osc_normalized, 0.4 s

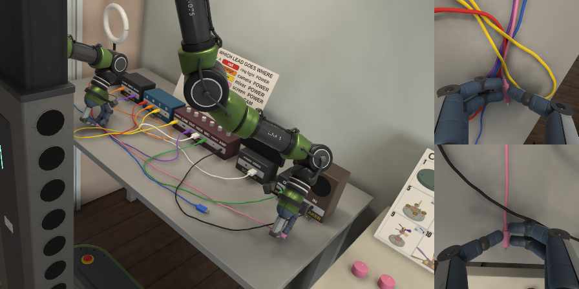R 307 -527 20, 0 0 -100, 99 14 0, 6, tips 0 -13 128, 12 10 130, -12 11 130. L 223 214 15, 0 0 -100, -98 -18 0, 5, tips 0 9 127, 12 -14 129, -12 -11 130. Base. Camera -494 -842 742, 70 51 -50, 66 -73 18

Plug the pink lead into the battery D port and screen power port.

[0.000, 0.000, 0.000, 0.000, 0.000, 0.000, 1.00, 0.000, 0.000, 0.000, 0.000, 0.000, 0.000, 0.000, 0.000, 0.000, -0.003, -0.001, 0.005, 0.000, 0.000, 0.000, 1.00, 0.000, -0.007, 0.006, 0.000, 0.010, 0.000, 0.000, 0.009, 0.003, 0.000, 0.000, 0.000]
